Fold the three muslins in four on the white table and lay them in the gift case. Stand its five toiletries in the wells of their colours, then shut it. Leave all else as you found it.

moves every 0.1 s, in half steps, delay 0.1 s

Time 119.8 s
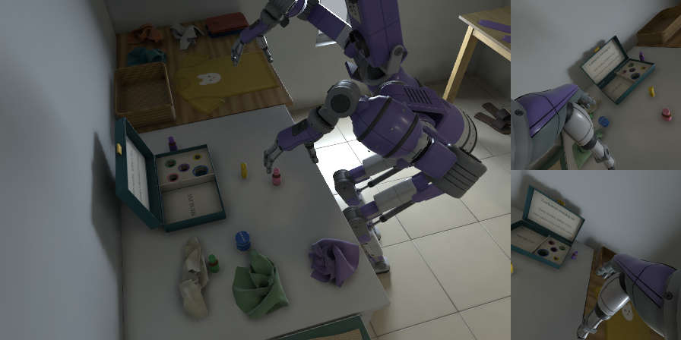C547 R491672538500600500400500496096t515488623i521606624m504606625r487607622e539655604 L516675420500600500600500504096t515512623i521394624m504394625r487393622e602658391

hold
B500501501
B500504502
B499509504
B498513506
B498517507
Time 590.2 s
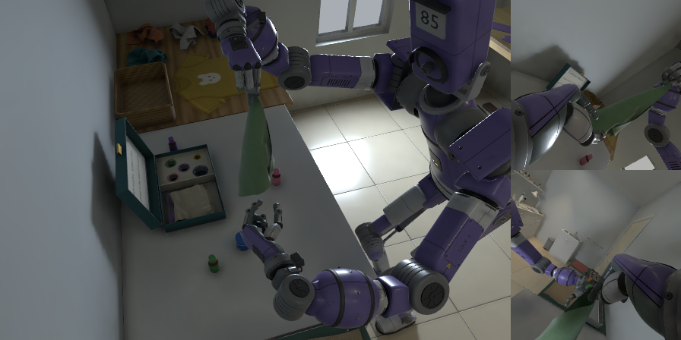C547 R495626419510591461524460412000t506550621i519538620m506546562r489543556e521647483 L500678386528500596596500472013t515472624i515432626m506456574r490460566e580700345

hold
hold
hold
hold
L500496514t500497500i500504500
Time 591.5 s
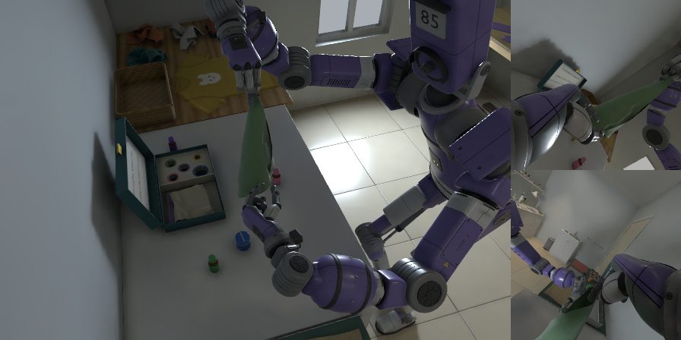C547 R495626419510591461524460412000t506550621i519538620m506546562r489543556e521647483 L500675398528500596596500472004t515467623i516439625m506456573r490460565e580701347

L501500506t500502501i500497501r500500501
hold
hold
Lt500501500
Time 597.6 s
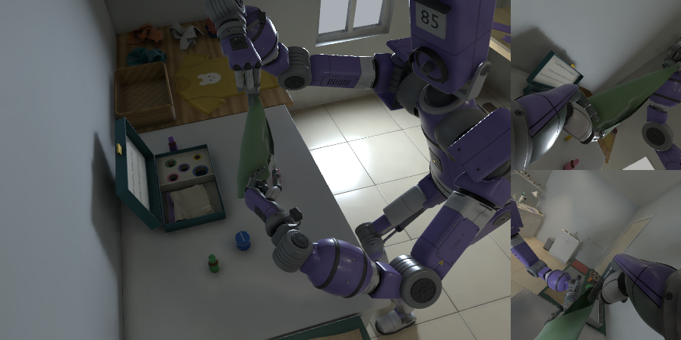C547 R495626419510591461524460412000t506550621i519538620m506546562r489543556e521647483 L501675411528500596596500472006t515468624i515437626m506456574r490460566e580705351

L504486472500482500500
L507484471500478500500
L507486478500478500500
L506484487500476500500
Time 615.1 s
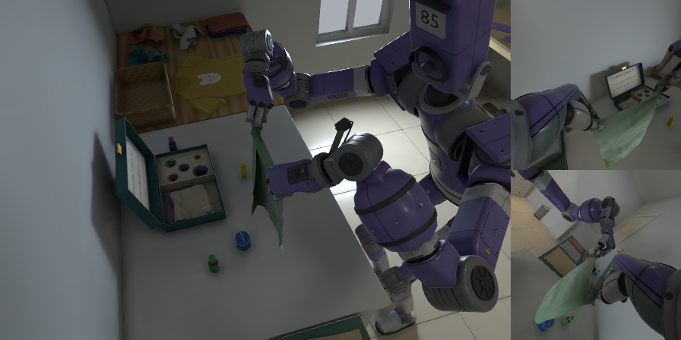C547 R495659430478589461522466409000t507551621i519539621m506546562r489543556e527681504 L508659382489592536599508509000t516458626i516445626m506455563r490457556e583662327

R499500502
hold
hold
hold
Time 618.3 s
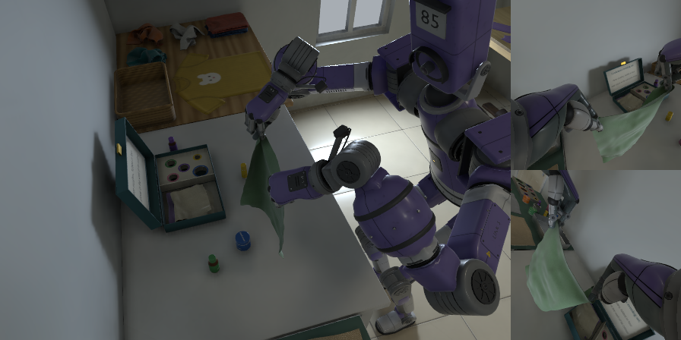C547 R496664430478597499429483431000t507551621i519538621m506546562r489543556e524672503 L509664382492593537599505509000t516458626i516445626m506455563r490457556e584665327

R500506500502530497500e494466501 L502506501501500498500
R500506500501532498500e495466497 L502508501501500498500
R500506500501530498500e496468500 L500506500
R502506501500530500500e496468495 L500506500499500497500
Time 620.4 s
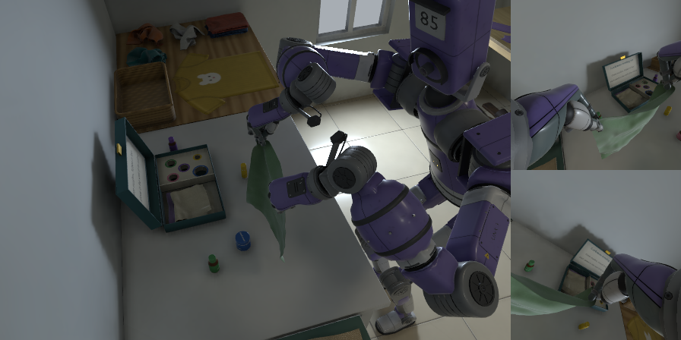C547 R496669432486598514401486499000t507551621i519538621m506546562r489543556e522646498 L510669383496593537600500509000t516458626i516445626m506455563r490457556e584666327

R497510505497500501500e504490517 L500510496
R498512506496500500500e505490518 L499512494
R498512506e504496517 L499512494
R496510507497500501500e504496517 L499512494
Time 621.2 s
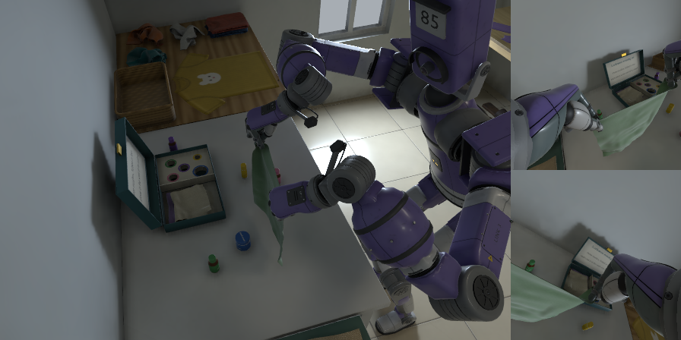C547 R495673434486599509401486500000t507550621i519538620m506546562r489543556e524644503 L510673381496593537600500509000t516458626i516445626m506455563r490457556e587668326

hold
L501502498
hold
R499500502
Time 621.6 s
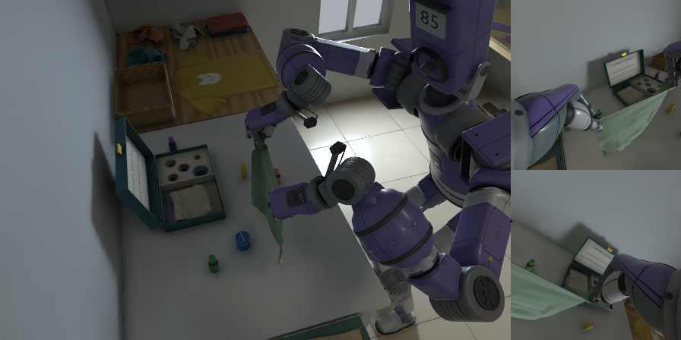C547 R495674434486599509401486500000t507550621i519537620m506546562r489543556e524643504 L510674380496593537600500509000t516458626i516445626m506455563r490457556e587669325

hold
R499500502498498499500
hold
R502500501500500500500
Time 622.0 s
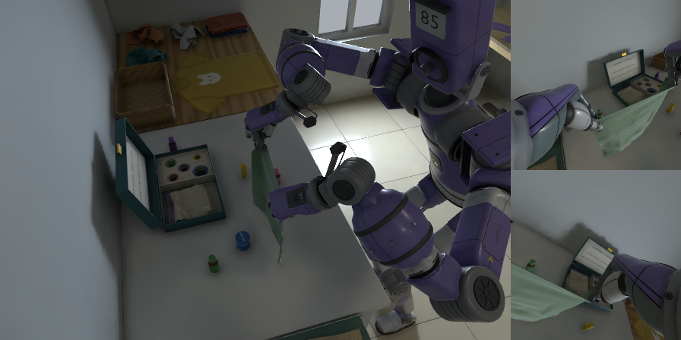C547 R495673434487599508401487499000t507550621i519537620m506546562r489543556e524643504 L510674380496593537600500509000t516458626i516445626m506455563r490457556e587669325

hold
hold
hold
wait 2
R488502497e501492498 L486500496
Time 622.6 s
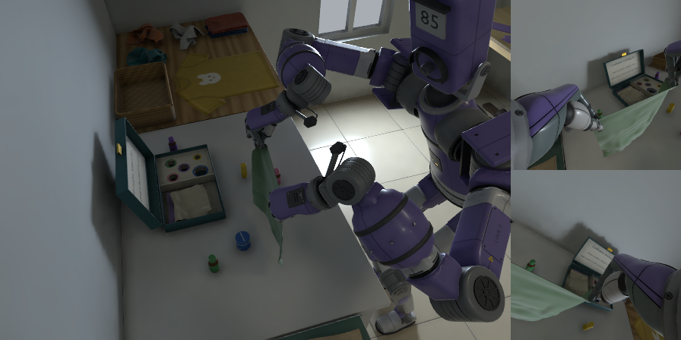C547 R495673434486599509401486499000t507550621i519537620m506546562r489543556e524643504 L510674380496593537600500509000t516458626i516445626m506455563r490457556e587669325

R476504494e502486497 L472502492498500499500
R474504493499500497500e500492496 L470504490
R480506494e500494493 L474506493497500501500
R484506495e501492498 L478506493497500501500
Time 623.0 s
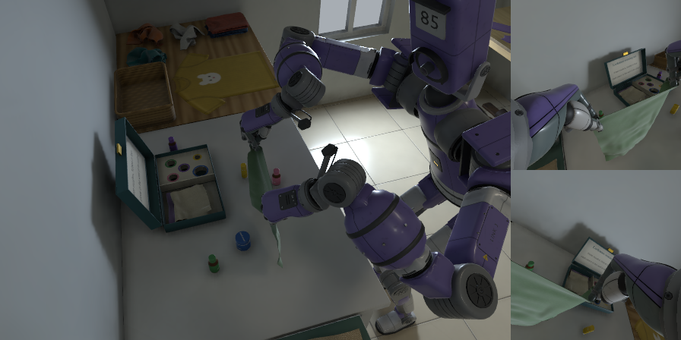C547 R491674433487599509401487500000t507550621i519537620m506546562r489543556e524642504 L505674379497593537600499509000t516458626i516445626m506455563r490457556e584669327

R486510496499500497500e499500497 L483510494
R489512498 L489510495497500501500
R494512498 L492510497
R500516500501498498500 L498514499
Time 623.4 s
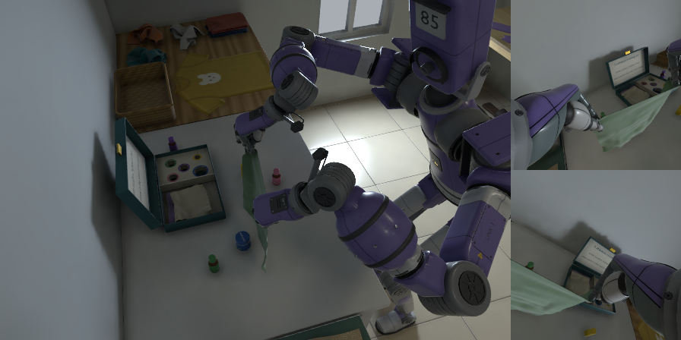C547 R488676432489599509401489500000t507550621i519537620m506546562r489543556e524641503 L501676378497594535600500509000t516458626i516445626m506455563r490457556e583669328

R503520502 L503518499
R505526503499500497500 L504526500
R505528503 L506528502
R508526503499500497500 L509526501498500499500
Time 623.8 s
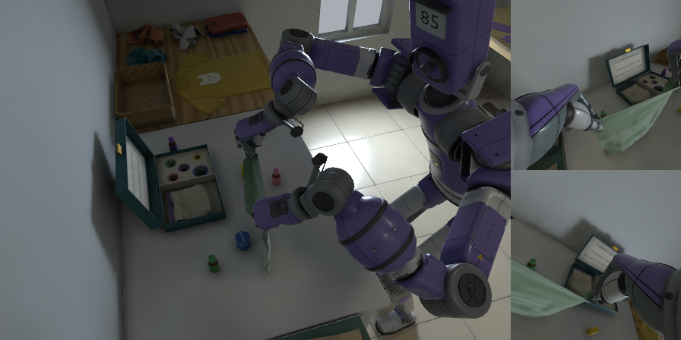C547 R489680432491599509400491499000t507550621i519537620m506546562r489543556e523644503 L501680378497594535600500509000t516458626i516445626m506455563r490457556e584671328

R512526503499498497500 L511526502
R517524506498496496500 L517524504499500497500
R519522507498496496500 L523524505
R522522507498496496500 L526522507501500498500
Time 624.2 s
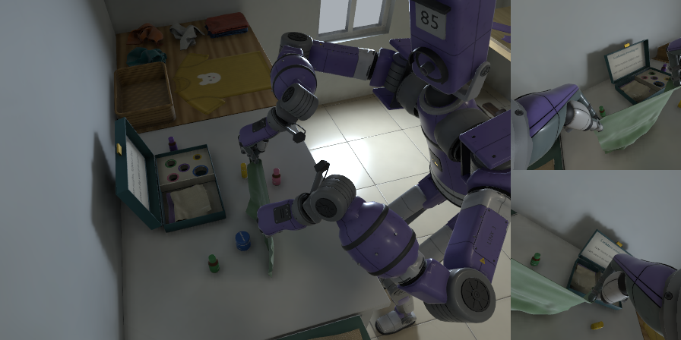C547 R491686433493599508400493498000t507550621i519537620m506546562r489543556e523647505 L504686379498594534600499509000t516458626i516445626m506455563r490457556e586674327

R524524506498496496500 L529522507502500497500
R525522509496494495500 L531522508500500496500
R525522509497494493500 L531524508
R525524509497496493500e505506515 L529524507500500496500e523500491
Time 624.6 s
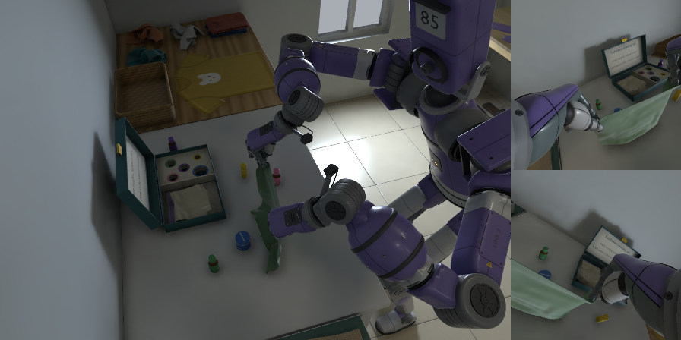C547 R497691434495600505400495495000t507550621i519537620m506546562r489543556e524650509 L510691380500594535600497509000t516458626i516445626m506455563r490457556e591676325

R526526507497496493500 L529524507502500494500
R525526509497496493500 L529524507500500496500
R527526510497494493500 L531526508500500496500i503518493
R527524510497494493500 L531526508499500494500
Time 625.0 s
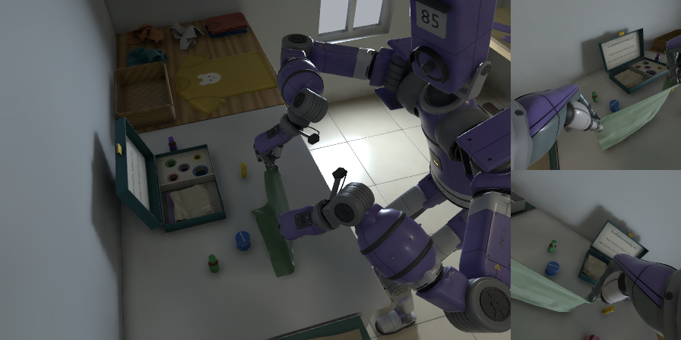C547 R502697436500600503400500492000t507550621i519537620m506546562r489543556e525652512 L517697382502594535599494509000t516458626i516445626m506455563r490457556e596677323

R526526507497496493500 L529526507500500493500
R525528509498496492500 L527526506502500494500
R525526509500494493500 L524524506500500496500
R525526509500494493500 L524526506500500496500
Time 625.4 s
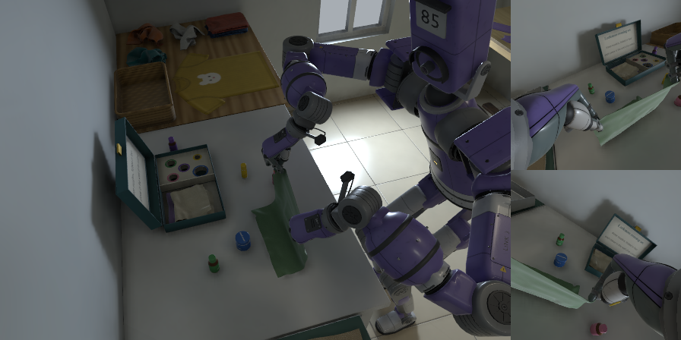C547 R508702437505600501401505488000t507550621i519537620m506546562r489543556e526656516 L523702384506593535599490509000t515458626i516445626m506455563r490457556e600678322

R523526508500496493500 L524526506502500494500
R522526507502496494500 L524526506500500493500
R522526507502496494500 L523526505500500493500
R522526507502496494500 L521526504
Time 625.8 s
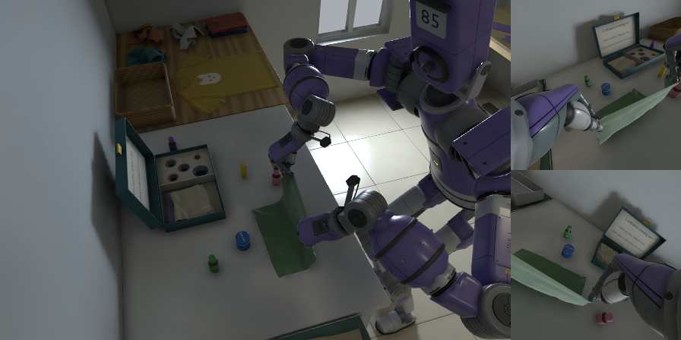C547 R514708439509600502402509484000t507550621i519537620m506546562r489543556e527659518 L529708386510593536599486509000t515458626i516445626m506455563r490457556e603680322

R520524506502496494500e502504504 L519524503500500496500
R511516505500498496500 L513516501
hold
R499500502
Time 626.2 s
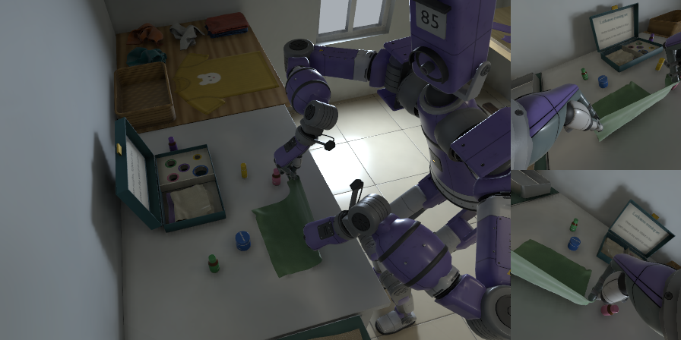C547 R518713440513599502403514482000t507550621i519537620m506546562r489543556e528660519 L533713387513592536598483509000t516458626i516445626m506455563r490457556e606681321

hold
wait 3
R488500500501500498500 L491502496499500497500
R479502496 L483504496
R473504494499498497500 L480506494499500497500
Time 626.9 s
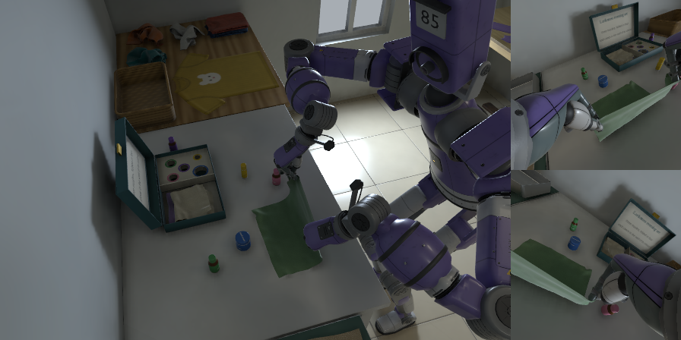C547 R517713440514599503403514483000t507550621i519537620m506546562r489543556e528660519 L533713387513592536598482509000t516458626i516445626m506455563r490457556e605681322

R473504494499498497500 L478506493499500497500
R474504495501500498500 L478508493499500497500
R473504494501500498500 L478508493499500497500
R471506493500498496500 L477510492500500496500
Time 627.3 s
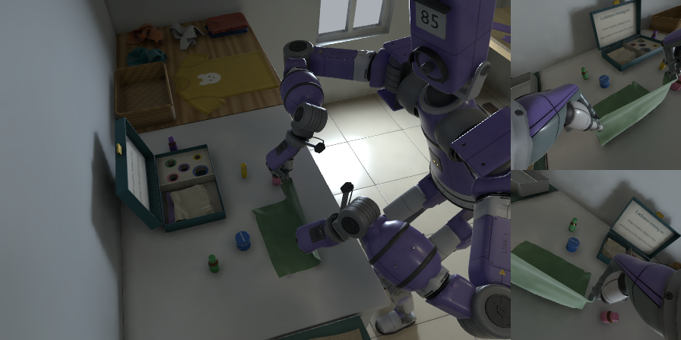C547 R512714439516599503403516482000t507550621i519537620m506546562r489543556e527661518 L528715386515592536598480509000t516458626i516445626m506455563r490457556e602683323

R469508492500498496500 L475512491
R469512492500498496500 L474512493500500496500
R471514493502496494500 L474512493
R470516495502496494500 L474514493499500497500e480500509
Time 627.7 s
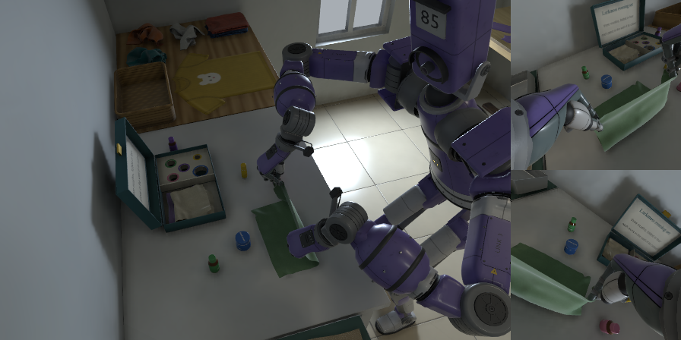C547 R506716437520598504404520481000t507550621i519537620m506546562r489543556e527662516 L523717384519591536597477509000t516458626i516445626m506455563r490457556e598684325

R469516492500498496500 L474518493500500496500e484500506
R471518493500496496500 L475518491500500496500
R471518493500496496500 L475518491500500496500
R473520494500496496500 L477520492
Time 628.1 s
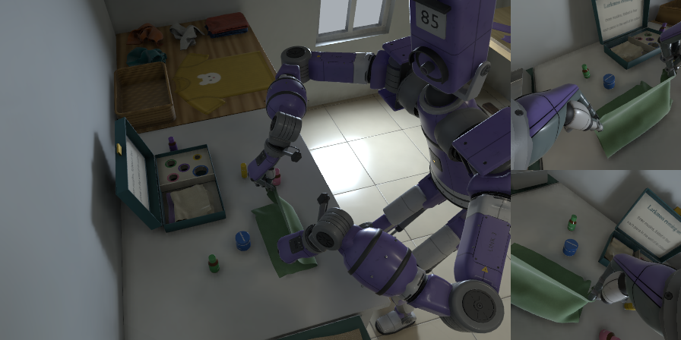C547 R500720435524597505405525479000t507550621i519537620m506546562r489543556e526664513 L518721383521590537596474508000t516458626i516445626m506455563r490457556e594685327

R473522494500496496500e495502485 L478522493499498497500
R474524495503496495500 L478524493499498494500
R477524495502496497500 L478524493
R481526497500496496500 L483524494499500497500
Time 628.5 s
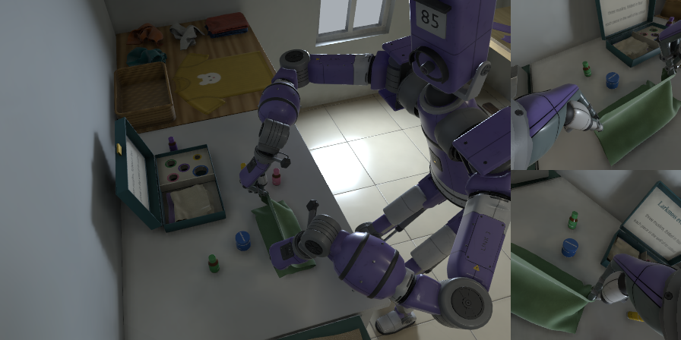C547 R495724434528596507407529477000t507551621i519537620m506546562r489543556e525665509 L513726382524590537595470509000t516458626i516445626m506455563r490457556e590686330

R481522497500496496500 L487522494499500497500
R482522498 L487522494499500497500
R485524497501500498500 L487522494499500497500
R485524497501500498500 L489522495499500497500
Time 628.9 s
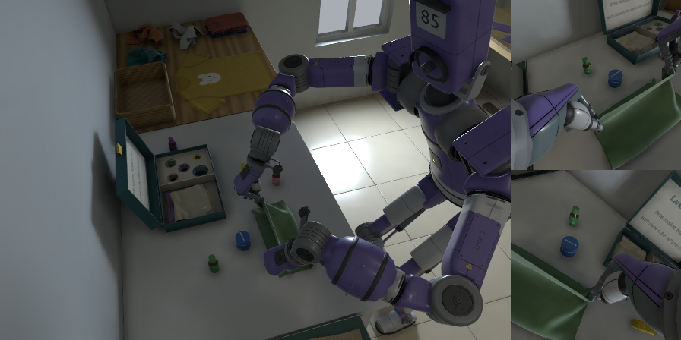C547 R491729433531595508409532475000t507551621i519537620m506546562r489543556e524667507 L510731381526589537594468509000t516458626i516445626m506455563r490457556e588688332

R485522497501500498500 L489522495499500497500
R488522500 L491522496
R490520501501500498500 L492520497501500498500
R493514500 L495512497
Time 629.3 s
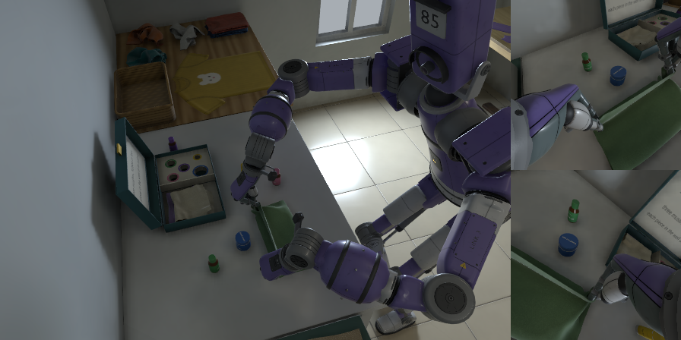C547 R489734432532594509409534475000t507551621i519537620m506546562r489543556e524670504 L508735380528588537594466509000t516458626i516445626m506455563r490457556e586690334

hold
hold
hold
hold
R498498503500504500500t509506499i500501500m500499501r500500501 Lt501483494i503516494m500500501r500500501
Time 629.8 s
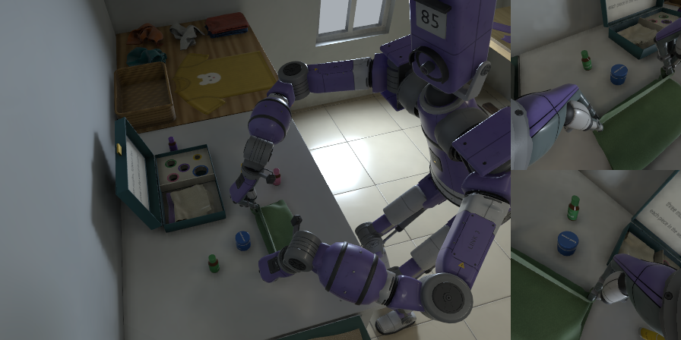C547 R488736432533594509409534475000t507551621i519537620m506546562r489543556e524671503 L508737380529588538594466508000t516458626i516445626m506455563r490457556e586690334

R498498503500508500500t508493502i498513504m500500502r501499504 Lt500496498i501505498m500500502r500501504
R496498502500508500500t507481503i497524506m500496507r500500507 Lt499510499i498493499m500500507r500501505
R497498501500508500500t506476503i496532505m500498510r500498508 L498502499t499514499i498488499m500501510r500503507
R499498502500510500500t507472503i496535505m500499508r500498506 Lt499516498i498487499r500502507
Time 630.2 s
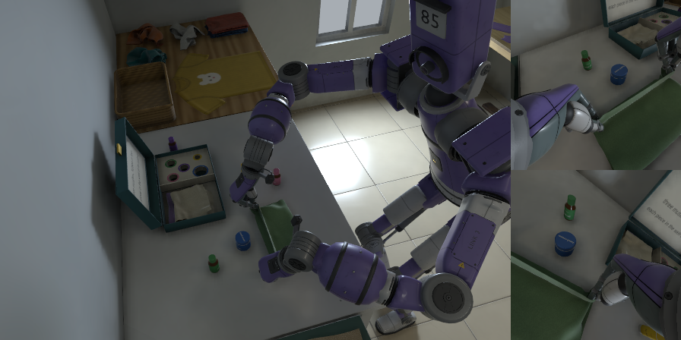C547 R488736432534594508408535479000t507548621i519539620m506544565r490542560e524671503 L508737380529588538594466508000t516459625i517444626m506455566r490458559e586690334

R500498500500510500500t511478501i497527501m500500503 Lt499509499i499493500m500501504
R499498502500510500500t504493500i499506500m500500502
R497498501500510500500t501501500i500497500
R497498501500510500500
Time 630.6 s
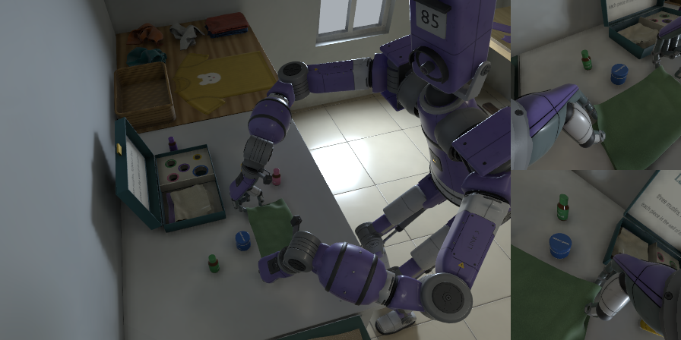C547 R488736432534594505407535487025t517520624i515575625m506543573r490540566e524671503 L507737380529588538594466509014t515474624i515433625m506456574r490460566e586690334

R499498502500510500500
R499498502500508500500t499501500e498492499 Lt500499500
R499496502500508500500
R497494501501506503500 L498500499
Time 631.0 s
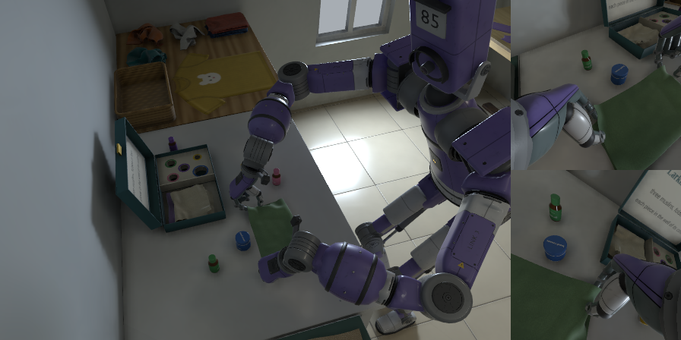C547 R487735433535594502406535493019t516523624i515571625m506543574r490540566e524670503 L507737380529588538594466509014t515474624i515433625m506457574r490460566e586690334

R497494501501504503500 L498498499
R496490502501500503500 L497492498
R494486501500496504500 L498488496
R494484501500494504500 L498484496
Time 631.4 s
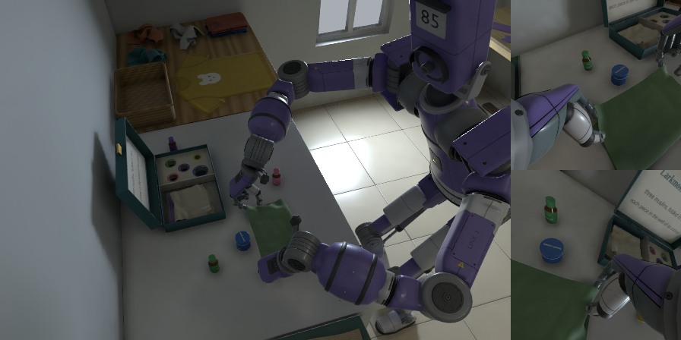C547 R487734433533594502406533496019t515523624i515571625m506543574r490540566e523669503 L507736380529588538594466509013t515473624i515433625m506457574r490460566e586690334

R494482501500492504500 L496482495
R497480501500490504500 L498482496499500502500
R500480500498486506500 L500482496498502503500
R503480499498478506500 L502480497496504507500
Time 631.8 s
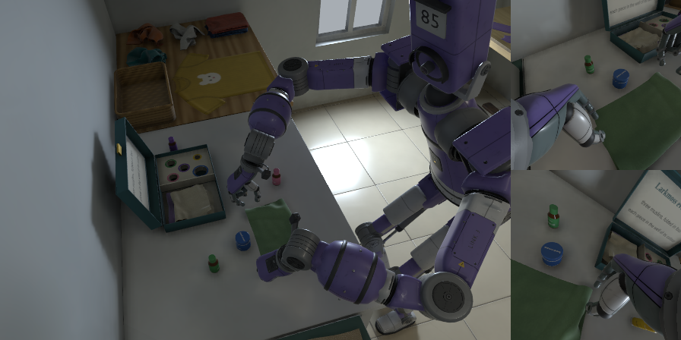C547 R486730433529596503405530490019t515523624i515571625m506543574r490540566e524667504 L506733379528588537594466509013t515473624i515433625m506457574r490460566e585689334

R506482499497472505500 L504480498495506508500
R508482498497468505500 L505480496495508508500
R513482499498468506500 L506480494493508510500
R514480497497470508500 L508480495495506511500
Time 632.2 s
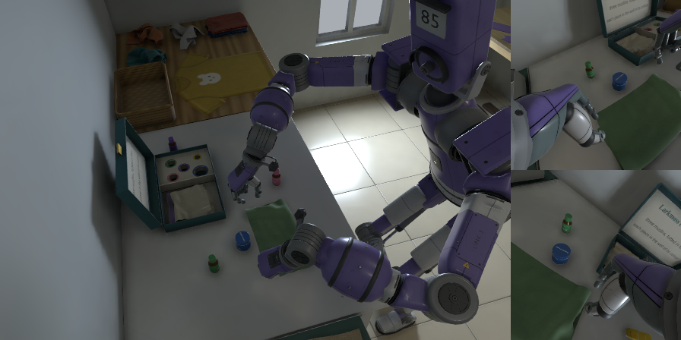C547 R487726433524597507408525471019t515523624i515571625m506543574r490540566e524666508 L507728378525591533596472506013t515473624i515433625m506457574r490460566e587687332

R517480496496470507500e504484519 L509480497496506509500
R518480498497470505500e504486517 L510478495495506508500
R519482496498472506500 L509478497495506508500
R511488498498482503500 L507486497497504505500
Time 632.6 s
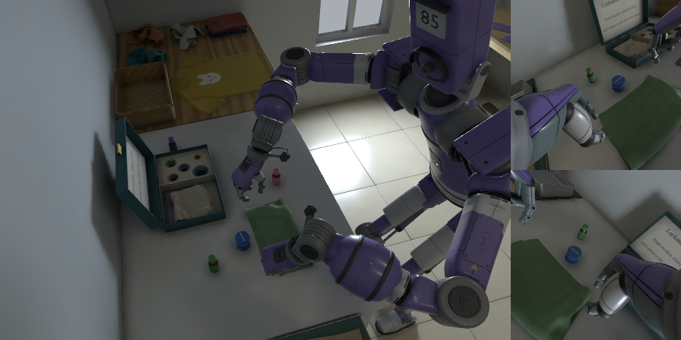C547 R490721433517598510416519450019t515523624i515571625m506543574r490540566e525663512 L509724377519594528598480502013t515473624i515433625m506457574r490460566e590686329

hold
R500500500
hold
R500500500500498500500t500496500i500504500 L500500500499502502500t500504500i500497500
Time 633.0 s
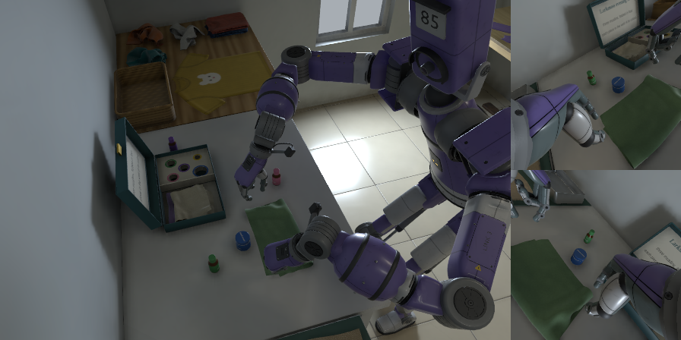C547 R491720432514598510420517443019t515523624i515571625m506543574r490540566e526663514 L509722376517595526598482501013t515473624i515433625m506457574r490460566e591685328

R503498502501490503500t500493500i500506500 L497500501497512505500t500510500i500491500
R507498504501484506500 L495502504493524507500t500512500i500489500e496492500
R508498503500480504500i500503500 L494502506490528508500
R508498503500478504500 L494502506490528508500i500496500
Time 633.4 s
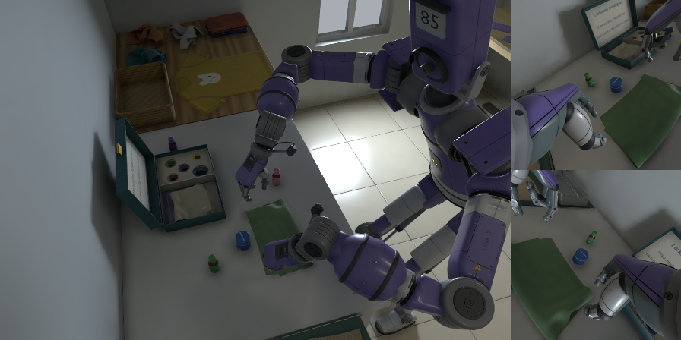C547 R492719433511599511424516438027t515518624i515576625m506543574r490540566e526663515 L509722376516596522599485492026t515482624i515425625m506457574r490460566e591684328

R508498503500478504500 L496504507490528508500
R508498503498478506500 L496504507490530508500
R507498504500480507500 L493504507490530508500
R507498504501480506500 L493506507490528508500
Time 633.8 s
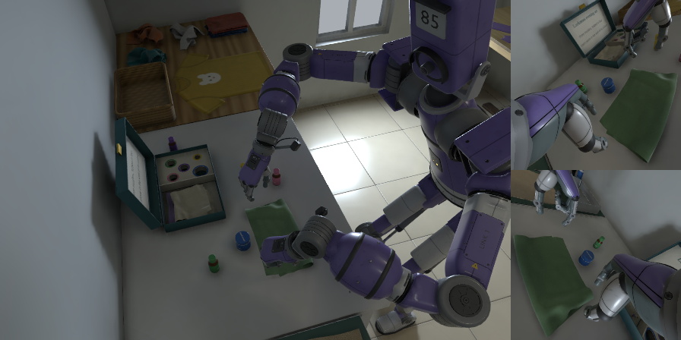C547 R493719433506599512434513426029t515517624i515577625m506543574r490540566e528663518 L508723377514598511595490471032t515486624i515421625m506457574r490460566e589684329

R507498504500478504500 L495506508490528508500
R508498503500478504500 L495506508490528508500
R508500503500478504500 L493508510490530508500
R508500503500480504500 L493508510490530508500
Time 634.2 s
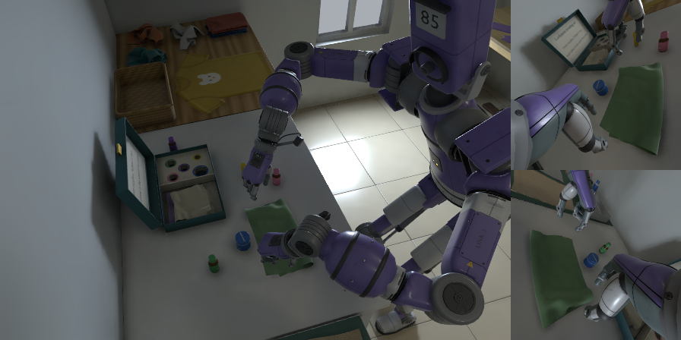C547 R495719434499599513447510416029t515517624i515577625m506543574r490540566e529663520 L506725379509600501587492452032t515486624i515421625m506457574r490460566e587684331

R507500504500478504500e505494510 L492508509492528509500
R507500504498478506500 L492508509493528510500
R507500504498476506500 L495510511495528511500
R507500504497476505500 L495512511497528512500
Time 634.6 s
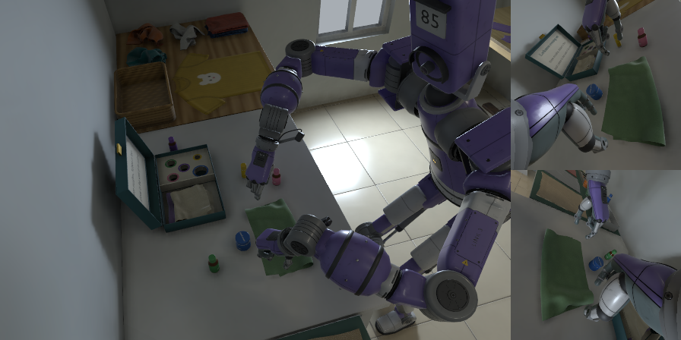C547 R496718435493599512461508408029t515517624i515577625m506543574r490540566e530663523 L504726380501600493575494434032t515486624i515421625m506457574r490460566e585685332

R506500506497476505500 L493514510497530512500
R507500504497474505500 L492514512497530512500
R507500504497474505500 L491516513497528512500
R506500506497476505500 L491518513497528512500
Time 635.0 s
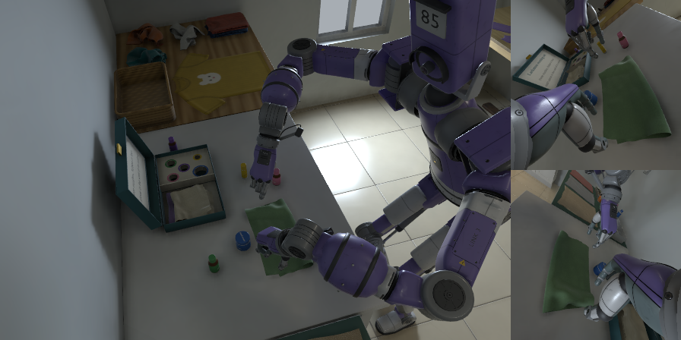C547 R497718436487599507480505402029t515517624i515577625m506543574r490540566e532663526 L502729383490599491558499419032t515486624i515421625m506457574r490460566e584687333

R507500504497476505500 L490520515497530512500
R507500504497476505500 L490520515497530512500
R506502506497476505500 L492520516497528512500
R506502506497476505500 L491520513496526509500
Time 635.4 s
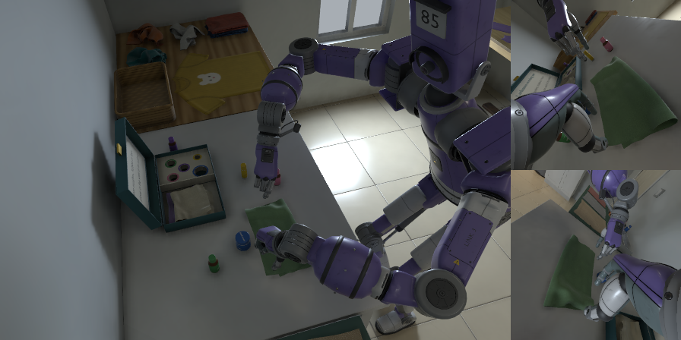C547 R499718436481598502498502400029t515517624i515577625m506543574r490540566e533664528 L500733386479597492538501408032t515486624i515421625m506457574r490460566e583689336

R503500502 L493512510498516506500
L498504503e497496498
R501500498500498500500e498494499
L501500498500500500500
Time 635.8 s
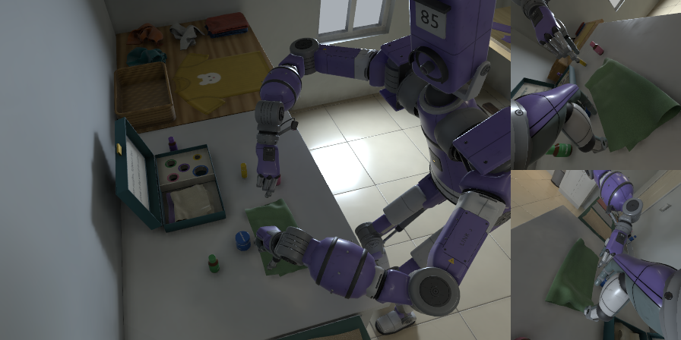C547 R499719437479598498509500400029t515517624i515577625m506543574r490540566e534665529 L498736388473596494527501404032t515486624i515421625m506457574r490460566e581690337

hold
hold
hold
L500504500
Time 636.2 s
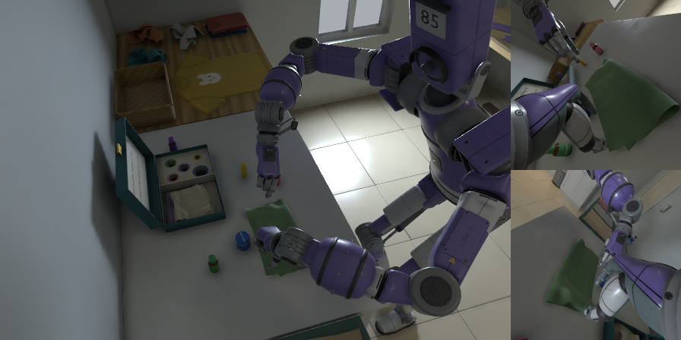C547 R499719437479598498510500400029t515517624i515577625m506543574r490540566e534664529 L498736388473596494527501404032t515486624i515421625m506457574r490460566e582690337

L499510502
L499512502
L500514500
L501514498
